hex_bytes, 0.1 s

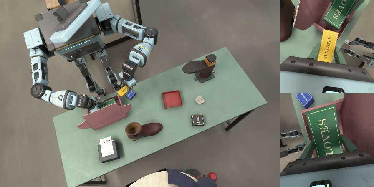R -385 1254 467, 32 94 13, 37 0 -93, 84. L -219 1173 565, -28 93 -24, -65 0 76, 44. Base. Camera 1376, -9 91 41, 99 10 0

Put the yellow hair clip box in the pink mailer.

7DD8008858008008004128008008008008008009E3800800800
